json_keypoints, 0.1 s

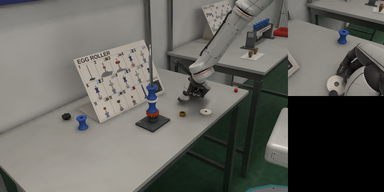R 628 -101 7, 47 2 -88, 0 -100 -3, 26, tips 23 33 155, 23 99 156, 9 62 106, -14 57 94, -31 56 85. Base. Camera 99 982 617, 52 -73 -44, -83 -56 -5
{"arm": {"points": [571.4, -103.9, 112.4, 627.9, -78.0, 7.2, 627.7, -124.3, 5.9], "thumb": [23.1, 33.0, 154.6], "index": [23.4, 99.4, 156.3], "middle": [9.1, 61.9, 105.8], "ring": [-13.7, 57.4, 94.2], "little": [-30.5, 55.5, 85.1]}, "base": [0.0, 0.0, 0.000]}

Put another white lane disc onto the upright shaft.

{"arm": {"points": [571.2, -104.4, 109.5, 627.8, -80.2, 4.3, 627.7, -122.7, 3.1], "thumb": [23.1, 34.5, 154.3], "index": [24.4, 94.4, 156.3], "middle": [9.1, 61.9, 106.0], "ring": [-13.7, 57.4, 94.4], "little": [-29.5, 55.7, 84.3]}, "base": [0.2, 0.1, 0.000]}
